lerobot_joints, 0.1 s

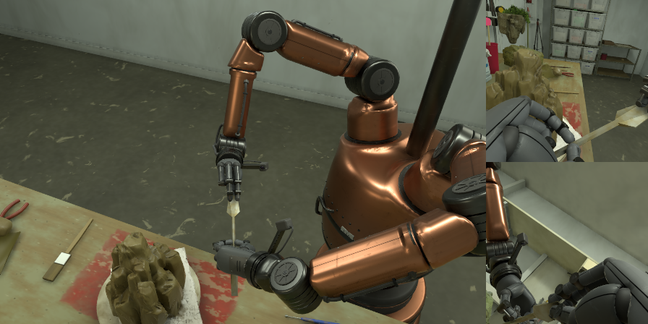R joints 8 53 4 109 -76 -82 12, 504 29 1127, 34 89 -32, 16 28 95, 0, tips 13 35 104, 21 43 105, 5 44 104, -8 34 49. L joints 38 48 35 91 29 40 -42, 540 115 1091, -29 -77 -57, -94 35 0, 0, tips 15 -29 90, 16 -44 92, 5 -37 54, -8 -35 49. Torso joints 209. Camera 709 615 1790, -27 -69 -67, -93 37 -1
{"right_j1.pos": 8.0, "right_j2.pos": 53.0, "right_j3.pos": 3.7, "right_j4.pos": 108.6, "right_j5.pos": -75.9, "right_j6.pos": -82.1, "right_j7.pos": 12.4, "right_grip.pos": 0, "right_thumb_x.pos": 12.5, "right_thumb_y.pos": 35.1, "right_thumb_z.pos": 103.7, "right_index_x.pos": 21.4, "right_index_y.pos": 43.3, "right_index_z.pos": 105.2, "right_middle_x.pos": 5.4, "right_middle_y.pos": 44.3, "right_middle_z.pos": 104.5, "right_ring_x.pos": -8.4, "right_ring_y.pos": 34.2, "right_ring_z.pos": 48.6, "left_j1.pos": 38.4, "left_j2.pos": 47.7, "left_j3.pos": 35.2, "left_j4.pos": 91.1, "left_j5.pos": 29.0, "left_j6.pos": 39.5, "left_j7.pos": -41.7, "left_grip.pos": 0, "left_thumb_x.pos": 14.8, "left_thumb_y.pos": -29.1, "left_thumb_z.pos": 90.5, "left_index_x.pos": 15.8, "left_index_y.pos": -44.5, "left_index_z.pos": 92.0, "left_middle_x.pos": 5.2, "left_middle_y.pos": -37.2, "left_middle_z.pos": 54.4, "left_ring_x.pos": -8.4, "left_ring_y.pos": -35.1, "left_ring_z.pos": 48.9, "t1.pos": 209.3}

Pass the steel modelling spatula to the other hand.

{"right_j1.pos": 8.0, "right_j2.pos": 53.0, "right_j3.pos": 3.6, "right_j4.pos": 108.7, "right_j5.pos": -75.9, "right_j6.pos": -82.1, "right_j7.pos": 12.5, "right_grip.pos": 0, "right_thumb_x.pos": 17.3, "right_thumb_y.pos": 63.7, "right_thumb_z.pos": 87.0, "right_index_x.pos": 15.9, "right_index_y.pos": 27.3, "right_index_z.pos": 97.2, "right_middle_x.pos": 3.9, "right_middle_y.pos": 30.4, "right_middle_z.pos": 96.5, "right_ring_x.pos": -8.3, "right_ring_y.pos": 35.0, "right_ring_z.pos": 47.3, "left_j1.pos": 38.4, "left_j2.pos": 47.7, "left_j3.pos": 35.2, "left_j4.pos": 91.0, "left_j5.pos": 29.0, "left_j6.pos": 39.6, "left_j7.pos": -41.6, "left_grip.pos": 0, "left_thumb_x.pos": 15.8, "left_thumb_y.pos": -27.1, "left_thumb_z.pos": 90.5, "left_index_x.pos": 15.8, "left_index_y.pos": -46.5, "left_index_z.pos": 92.0, "left_middle_x.pos": 5.2, "left_middle_y.pos": -37.3, "left_middle_z.pos": 54.0, "left_ring_x.pos": -8.4, "left_ring_y.pos": -36.3, "left_ring_z.pos": 47.7, "t1.pos": 209.4}
